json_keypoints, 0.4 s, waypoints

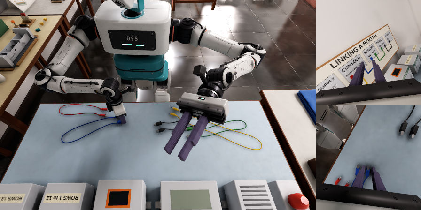R 371 -62 804, 0 0 -100, 88 48 0, 24. L 651 191 1168, 87 -49 -9, -48 -78 -41, 30. Base. Camera 781 160 1544, -57 -5 -82, -7 100 -1
{"right": {"points": [370.5, -62.6, 923.9, 351.2, -72.6, 803.8, 390.1, -51.6, 803.9]}, "left": {"points": [547.2, 249.9, 1178.9, 639.4, 171.9, 1158.3, 663.3, 210.6, 1178.5]}, "base": [0.0, 0.0, 0.000]}

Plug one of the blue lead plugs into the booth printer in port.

{"right": {"points": [370.1, -63.0, 917.2, 351.0, -73.0, 797.1, 389.9, -51.9, 797.3]}, "left": {"points": [547.1, 249.8, 1179.3, 639.3, 171.8, 1158.7, 663.1, 210.5, 1178.9]}, "base": [-0.2, 0.0, 0.000]}
